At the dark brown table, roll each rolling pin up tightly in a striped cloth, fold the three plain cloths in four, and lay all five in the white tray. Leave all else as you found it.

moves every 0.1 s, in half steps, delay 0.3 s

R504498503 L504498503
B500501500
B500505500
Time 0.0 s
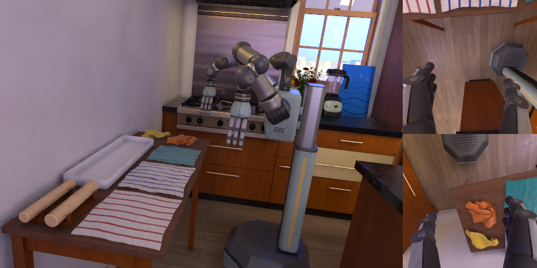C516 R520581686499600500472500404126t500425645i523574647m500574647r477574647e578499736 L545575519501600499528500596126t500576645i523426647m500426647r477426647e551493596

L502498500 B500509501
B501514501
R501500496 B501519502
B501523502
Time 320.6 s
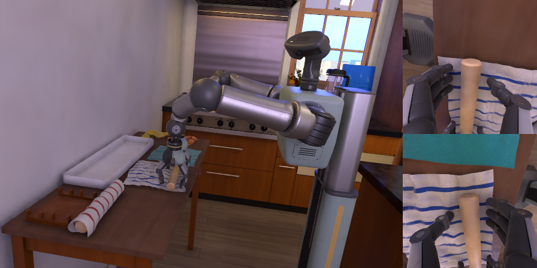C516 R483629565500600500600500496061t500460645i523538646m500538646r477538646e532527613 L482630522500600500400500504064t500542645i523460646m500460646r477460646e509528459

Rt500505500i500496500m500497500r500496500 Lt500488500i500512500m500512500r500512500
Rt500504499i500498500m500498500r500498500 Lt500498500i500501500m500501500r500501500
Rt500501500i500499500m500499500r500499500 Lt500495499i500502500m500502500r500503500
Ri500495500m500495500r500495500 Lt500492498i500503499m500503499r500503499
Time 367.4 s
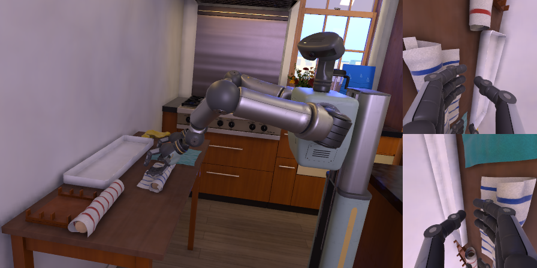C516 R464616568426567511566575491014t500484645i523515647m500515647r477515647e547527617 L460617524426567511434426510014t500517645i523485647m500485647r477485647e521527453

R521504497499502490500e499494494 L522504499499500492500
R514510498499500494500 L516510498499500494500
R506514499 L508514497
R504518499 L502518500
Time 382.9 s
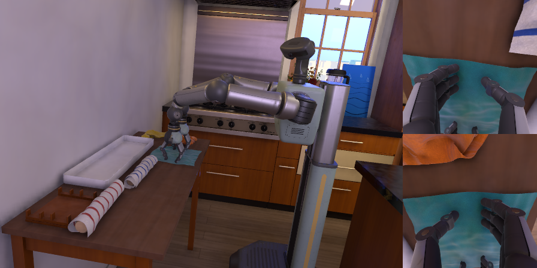C516 R482631641500600500599500486042t500470645i523529646m500529647r477529647e542535676 L475632597500600500401500514042t500531645i523471646m500471647r477471647e523535546

Rt500505500i500495500m500495500r500495500 Lt500495500i500504500m500505500r500505500
Rt500505500i500495500m500495500r500495500 Lt500495500i500504500m500505500r500505500
Rt500505500m500495500r500495500 Lt500495500i500504500m500505500r500505500
Rt500505500i500495500m500495500r500495500 Lt500495500i500504500m500505500r500505500
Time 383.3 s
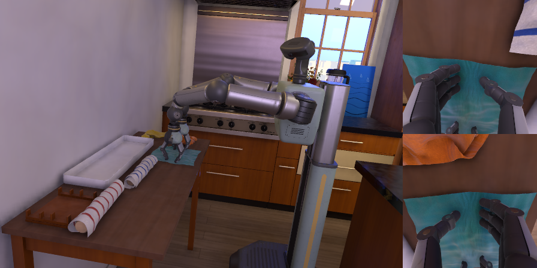C516 R482631641500600500599500486033t500474645i523525646m500524647r477524647e543535677 L475632597500600500401500514033t500527645i523474646m500475646r477476647e523536546

Rt500505500i500495500m500495500r500495500 Lt500495500i500504501m500505500r500505500
Rt500505500m500495500r500495500 L504504499t500495500m500505500r500505500
Rt500505500i500495500m500495500r500495500 Lt500495500i500504501m500505500r500505500
Rt500505500i500496500m500495500r500495500 Lt500495500i500504500m500505500r500505500
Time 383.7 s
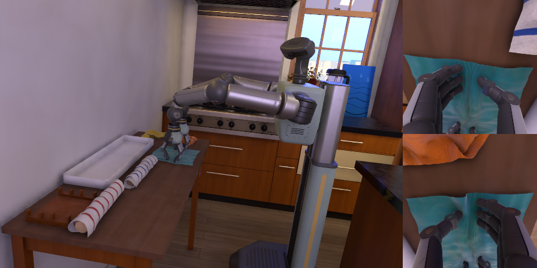C516 R481631641500600500599500486023t500478645i523520646m500519647r477519647e543535677 L475632597500600500401500514023t500522645i523479646m500481646r477481647e523535546

Rt500505500i500496500m500495500r500495500 Lt500495500i500504500m500505500r500505500
Rt500505500i500495500m500495500r500495500 Lt500495500i500504500m500505500r500505500
Rt500505500m500495500r500495500 Lt500495500i500504500m500505500r500505500
Rt500505500i500495500m500494500r500494500 Lt500495500i500504501m500505500r500505500
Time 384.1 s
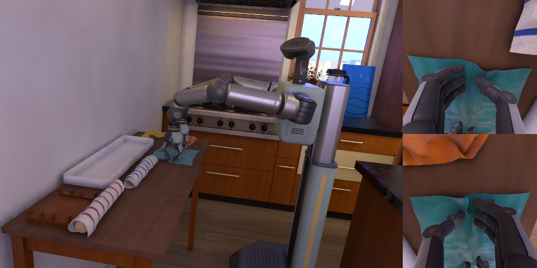C516 R481631641500600500599500486013t500483645i523515646m500513647r477514647e543535677 L475632597500600500401500514013t500517645i523483646m500486646r477487647e523535546

Rt500505500i500495500m500494500r500494500 Lt500495500i500504501m500505500r500505500
Rt500505500i500495500m500494500r500494500 Lt500495500i500504500m500505500r500505500
Rt500505500i500495500m500494500r500494500 Lt500495500i500505500m500505500r500505500
Rt500506499i500495500m500493499r500494499 Lt500499500i500505500m500506500r500505500
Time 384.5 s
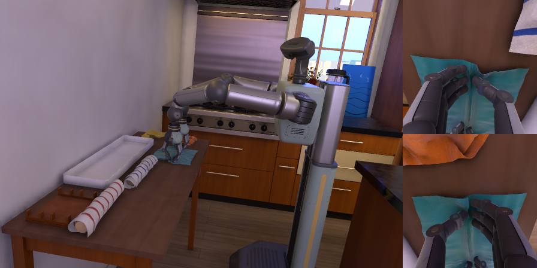C516 R482631641500600500599500486003t500488645i523510646m500509647r477508647e543535677 L475632597500600500401499514003t500512645i523488646m500491647r477492647e523535546

Rt500501499i500495500m500498499r500495499 Lm500502499r500505499
Ri500494500 Lt500499499i500505500
Rt500505498i500498499m500495498 Li500505500r500503500
Rt500510496i500497497m500493497r500495497 Li500505500
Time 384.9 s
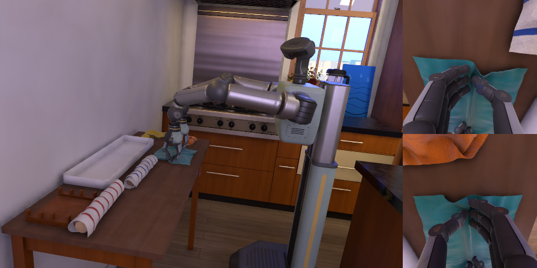C516 R482630641500600500599500486000t500489646i523506647m500507648r477503647e543535676 L475632597500600500401500514002t500512646i523493647m500493648r477497647e523535546

Rt500515494i500495497m500490497r500493497 Li500503500r500501500
Rt500516493m500490496r500493496 Lt500493498i500502499m500504499r500503499
Rr500494497 L502506498498500500500t500488495i500503497m500507497r500505497
Lt500485493i500505497m500508497r500507496
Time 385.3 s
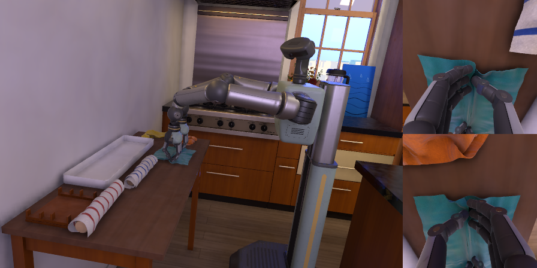C516 R482631641500600500599500486000t500490645i523503646m500506647r477501646e543535676 L475632598500600501401500514002t500512646i523497647m500492647r477498647e523535546

Ri500498499
Rt500511495
hold
hold
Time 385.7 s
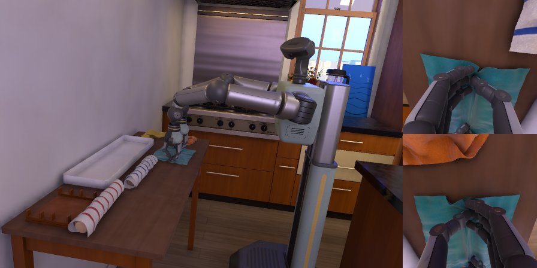C516 R481631641500600500599500486000t500494644i523499645m500507648r477498645e543535676 L475632598500600500401500514000t500509644i523501644m500492647r477500646e523535546

Lr500505498
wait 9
R504504501 L502502498
R504502501
hold
hold
hold
R504490503500500502500 L503490496500500502500
R504480503501500506500 L502480498501500506500
R502474500501500508500m500488495 L502474498501500508500t500489495
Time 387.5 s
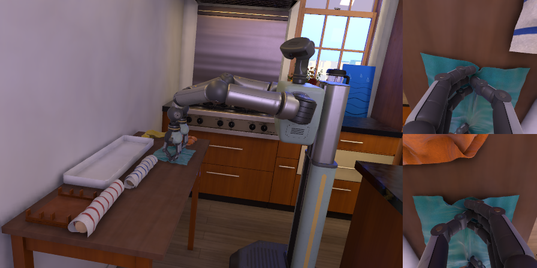C516 R482631641500600500599500486000t500496643i523499644m500506648r477497644e543535677 L475632598500600500401500514000t500509644i523502644m500492647r477501645e523535546

R502472498501500506500 L504472499501500508500
R502472498501500506500 L504472501501500506500
R500472500501500506500 L502472500501500506500m500510496
R502474500501500506500 L500472500501500506500
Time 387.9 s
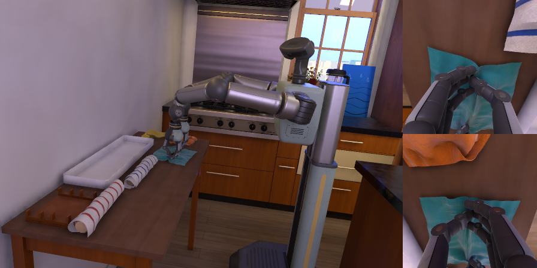C516 R481626641495600501599505486000t500497643i523498644m500508649r477495643e544531680 L475627597495600500401495514000t500507644i523502644m500491647r477504644e524532542

R502476500501500506500 L502476500501500506500
R502484500t500504498i500501501m500491496r500504501 L502484498
R502494500500500502500
L502498500
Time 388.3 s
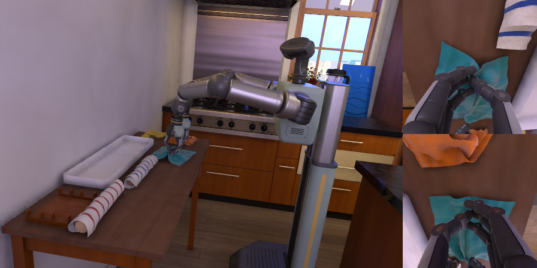C516 R481620641490600502599510486000t500497643i523498644m500508649r477495643e545528682 L475622597490600501402490514000t500507644i523502644m500491647r477505644e524529540

Rt500501500i500502501m500492497r500503502
Rt500498501i500504501m500494498r500504502
Rt500498501m500495498
hold
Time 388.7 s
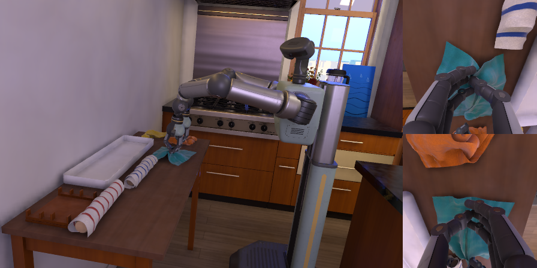C516 R481620641489599501598511486000t500496643i523500645m500509649r477499645e546527683 L475621597490599501402490514000t500507644i523502644m500491647r477505644e524528539

Ri500501500r500501500
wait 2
R502500498500500498500t500497500i500503501m500499498r500504501
R502502498499500496500t500486501i500514501m500509499r500514501
R501506496499500496500t500478501i500521501m500514499r500520501
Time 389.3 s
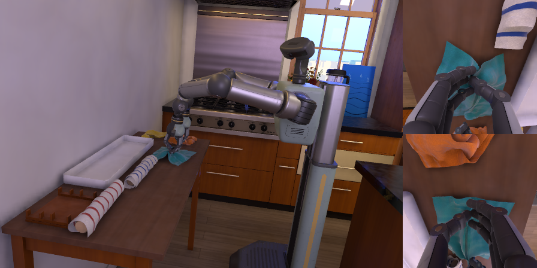C516 R481620641490599501598511486000t500494644i523503646m500508649r477502646e546527683 L475621597490599501402490514000t500507644i523502644m500491647r477505644e524528539

R499508496501500496500t500478501i500517500m500520499r500517500
R501508496501500496500t500485500i500515500r500515500
R500508498499500496500
R500510498499500496500t500497500m500503500r500506500
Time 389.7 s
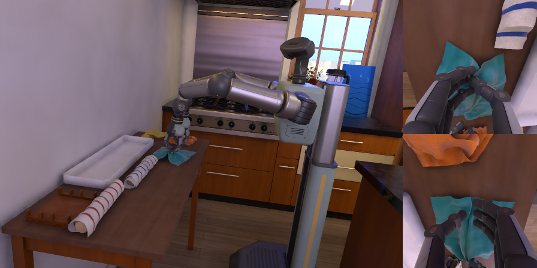C516 R481621640493600501599507486024t500478645i523520647m500520647r477519647e544529680 L475621597490599501402490514000t500507644i523502644m500491647r477505644e524528539

R500512498499500496500i500502500
R501514496501500496500
R501516496501500496500
R503516496499500496500
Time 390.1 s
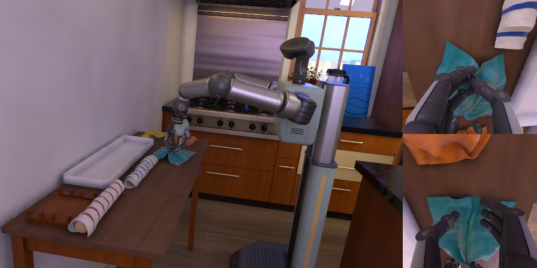C516 R480624640496600500599504486040t500470645i523528647m500528647r477527647e543531678 L475621597490599501402490514000t500507644i523502644m500491647r477505644e524528539

R502514498499500496500
R502514500
R502514500
R502512500
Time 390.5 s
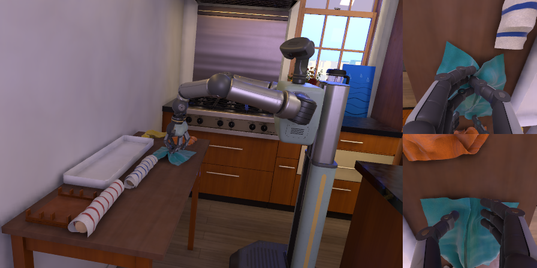C516 R480628639500600500599500486040t500470645i523528647m500528647r477528647e542534674 L475621597490599501402490514000t500507644i523502644m500491647r477505644e524528539

R504512501
R504508501
hold
hold
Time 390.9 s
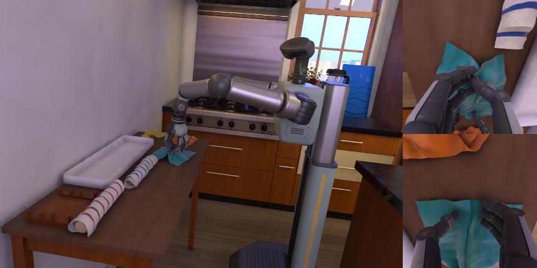C516 R480631639500600500599500486040t500470645i523528647m500528647r477528647e542536674 L475621597490599501402490514000t500507644i523502644m500491647r477505644e524528539

Rt500503500i500497500m500497500r500497500
Rt500505500i500495500m500495500r500495500
Rm500495500r500495500
Rt500505500i500495500m500495500r500495500
Rt500505500i500495500m500495500r500495500
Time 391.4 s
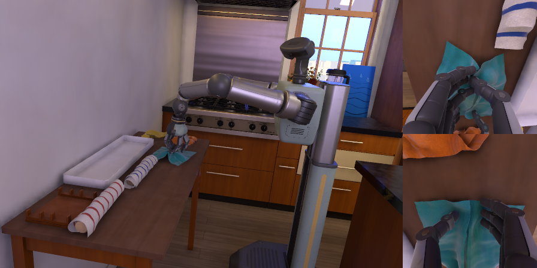C516 R480631639500600500599500486037t500472645i523526647m500526647r477526647e542536674 L475621597490599501402490514000t500507644i523502644m500491647r477505644e524528539

Rt500505500i500495500m500495500r500495500
Rt500505500i500495500m500495500r500495500
Rt500505500i500495500m500495500r500495500
Rt500505500i500495500m500495500r500495500
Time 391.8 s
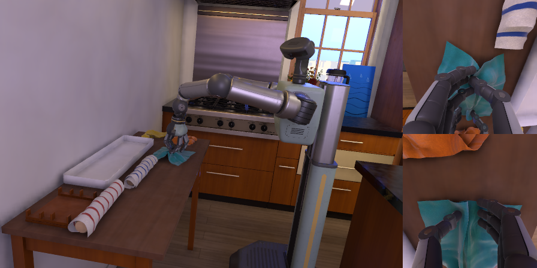C516 R480631639500600500599500486026t500477645i523520647m500521647r477520647e542536674 L475621597490599501402490514000t500507644i523502644m500491647r477505644e524528539

Rt500505500i500495500m500495500r500494500
Rt500505500i500495500m500495500r500494500
Rt500505500i500495500m500494500r500494500
Rt500505500i500495500m500495500r500494500
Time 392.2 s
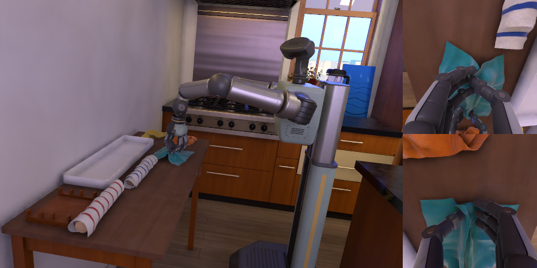C516 R480631639500600500599500486017t500481645i523515647m500516647r477515647e542536674 L475621597490599501402490514000t500507644i523502644m500491647r477505644e524528539

Rt500505500i500495500m500494500r500494500
Rt500505500i500495500m500494500r500494500
Rt500505500i500495500m500494500r500493500
Rt500506500i500494500m500493499r500493499
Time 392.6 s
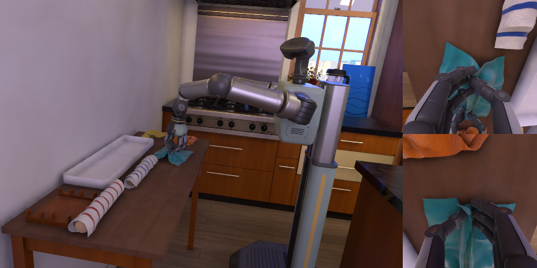C516 R480631639500600500599500486007t500486645i523509647m500511647r477509647e542536674 L475621597490599501402490514000t500507644i523502644m500491647r477505644e524528539

Rt500501500i500494500m500493499r500493499
Rt500503499i500499500m500496499r500497499
Rt500509496i500497498m500493497r500495498
Rt500514494i500495497m500491496r500493497
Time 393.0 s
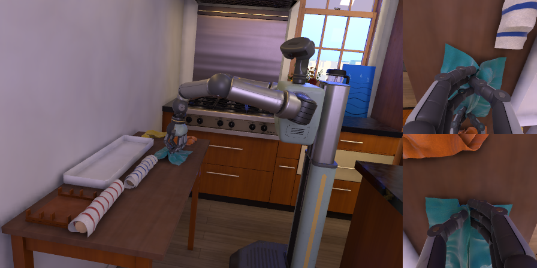C516 R480631639500600499599500486003t500488646i523504647m500508648r477504648e542535674 L475621597490599501402490514000t500507644i523502644m500491647r477505644e524528539

Rt500516493i500493497m500490496r500492496
Ri500494497
hold
hold
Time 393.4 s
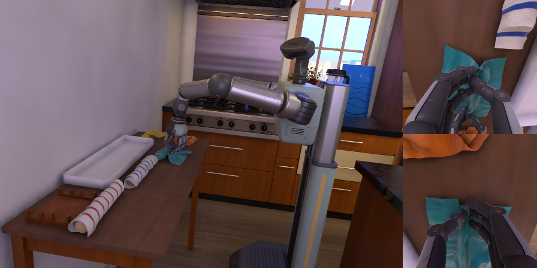C516 R480631639500600500599500486002t500488645i523502646m500508648r477501647e542535674 L475621597490599501402490514000t500507644i523502644m500491647r477505644e524528539

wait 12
R504502501
R504500501
hold
hold
hold
R504490501502500502500 L502496500500500502500
R504478501501500504500
R504472503501500508500 L502494498500500502500
R506470501501500510500 L504490499501500504500
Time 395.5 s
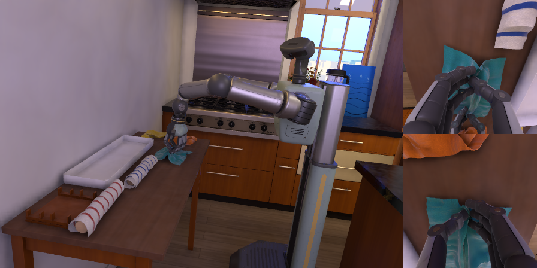C516 R480630639500600500599500486002t500488645i523501646m500508648r477501646e542535674 L475621597490599501402490514000t500507644i523502644m500491647r477505644e524528539

R504470501501500510500 L504488501501500504500
R504470501500500512500 L504486501501500504500e502490500
R504468503502500514500 L502482498501500508500
R504468503502500516500 L502476498500500512500
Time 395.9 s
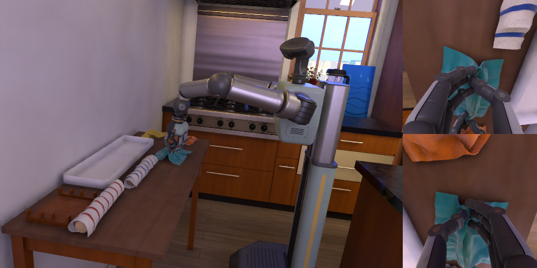C516 R480625639494600501599506486002t500489645i523501646m500508648r477501646e544531679 L475620597487599502402487514000t500507644i523502644m500491647r477505644e525527538

R502466500502500518500 L502470498502500516500
R502466502503500521500 L500466500504500519500
R499466504503500523500 L498466498503500521500
R500468502503500523500e513480520 L498466498503500521500
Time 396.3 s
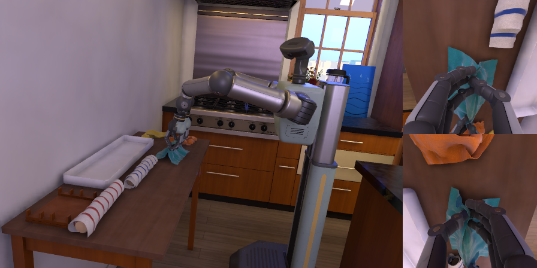C516 R480618640482598502597518486002t500489645i523501646m500508648r477501646e547526686 L475616597481598502403480514000t500507644i523502644m500491647r477505644e526523534

R500470502503502523500e512480516 L500470498503500521500
R499472504503502523500 L498472498503500523500
R497474504503500523500 L498476498503500523500
R496476503503500523500 L496476499503500523500
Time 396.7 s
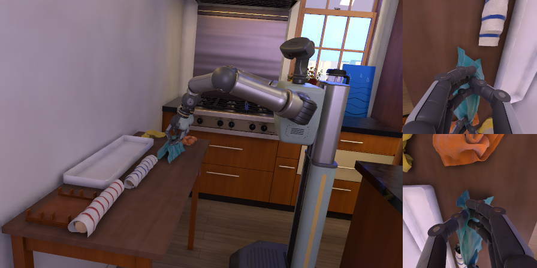C516 R479611640466594504593535487002t500489645i523501646m500508648r477501646e550521691 L474609597466594505407465514000t500507644i523502644m500491647r477505644e528520528

R497478504505500523500 L496478499503498523500
R497478504503500521500 L496480497503498523500
R498486502502500514500 L498488498502500514500
hold
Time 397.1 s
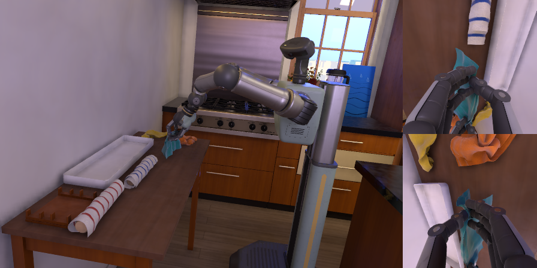C516 R478605641450586507586550487002t500489645i523501646m500508648r477501646e552519694 L472603597450587507414450513000t500507644i523502644m500491647r477504644e529518525

hold
R502498500
hold
hold
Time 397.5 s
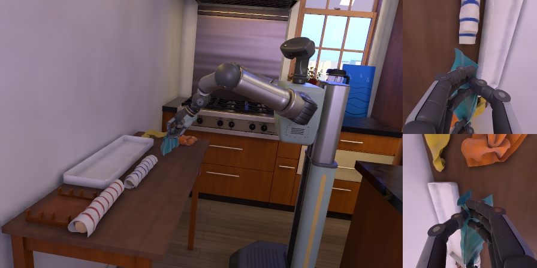C516 R477603641443582508581558488002t500489645i523501646m500508648r477501646e553518695 L471602597443582508419443512000t500507644i523502644m500491647r477504644e529517524

hold
hold
hold
hold
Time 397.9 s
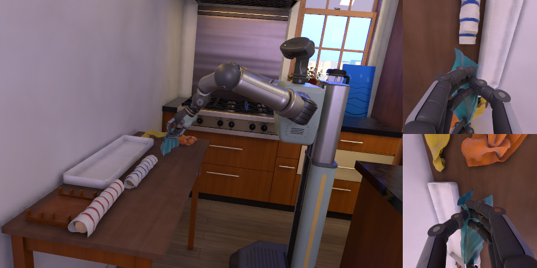C516 R477603641443582508581557488002t500489645i523501646m500508648r477501646e553518695 L471602597443582508419443512000t500507644i523502644m500491647r477504644e529517524

R504510501 L504512499
R506522501 L508526499
R508526499 L510530497
R510522499 L510524497
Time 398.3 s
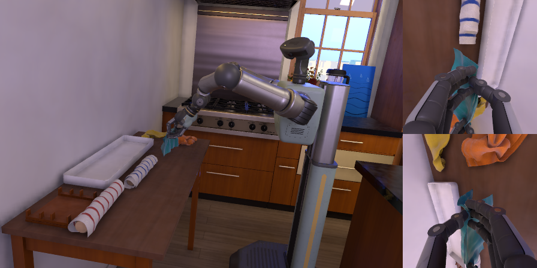C516 R477603641443582508581558488002t500489645i523501646m500508648r477501646e553519695 L471602597443582508419443512000t500507644i523502644m500491647r477504644e529518524

R514518500 L514518498
R516514500 L518514498e499502504
R518512498 L521512497
R522510499 L523510497
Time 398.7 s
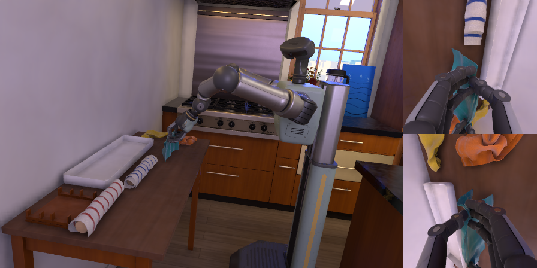C516 R478609641443582508581557488002t500489645i523501646m500508648r477501646e552522695 L473608597443582508419443512000t500507644i523502644m500491647r477504644e528521524

R525510497e500500500 L523512495
R525512497 L523512495
R523514497 L525514497
R522518499500500498500 L523518497
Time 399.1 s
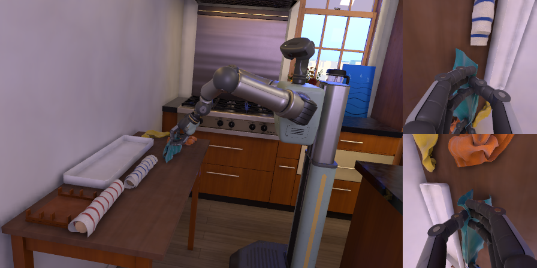C516 R482612640443582508581558488002t500489645i523501646m500508648r477501646e552522695 L477611596443582508419443512000t500507644i523502644m500491647r477504644e528521524

R522522499 L525522497500500498500
R523522497499500496500 L523520497
R514512498 L515512496498500498500
hold
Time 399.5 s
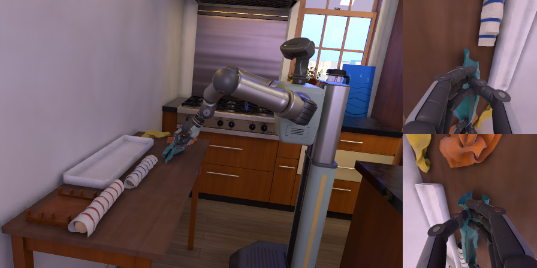C516 R487615640444582508581557488002t500489645i523501646m500508648r477501646e552524695 L482615595443582508419443512000t500507644i523502644m500491647r477504644e528523524

R504498501
hold
hold
hold
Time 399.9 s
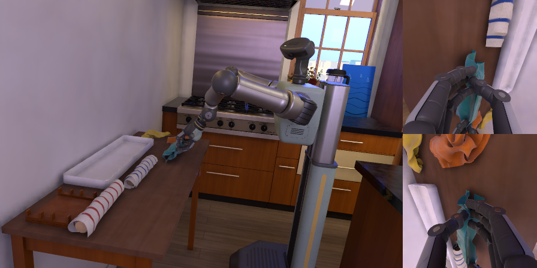C516 R489618639445583507582556488002t500489645i523501646m500508648r477501646e551525696 L484618595445583508418444512000t500507644i523502644m500491647r477504644e527524524

hold
R512504500 L512504498
R520508499 L523510495
R525512497 L525512495
R525512497 L523512495
